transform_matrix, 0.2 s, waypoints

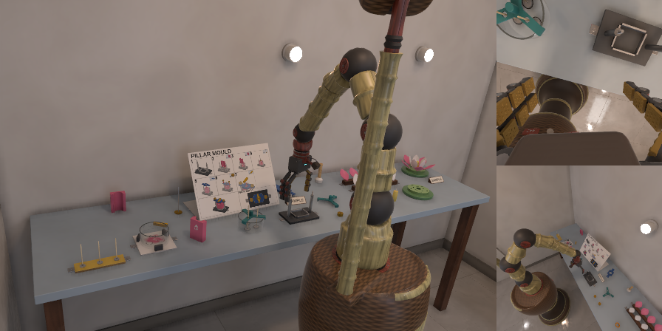R 455 -197 170, 0 0 -100, 0 -100 0, 132. Base. Camera -475 1103 938, 63 -68 -38, -71 -70 7
matrix: 1.000 0.000 0.000 0.455 0.000 -1.000 0.000 -0.197 0.000 0.000 -1.000 0.170; gripper: 0.132
base: 0.000 0.000 0.000

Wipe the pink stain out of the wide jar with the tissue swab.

matrix: 1.000 0.000 -0.001 0.457 0.000 -1.000 0.000 -0.197 -0.001 0.000 -1.000 0.169
base: 0.018 -0.008 -0.001
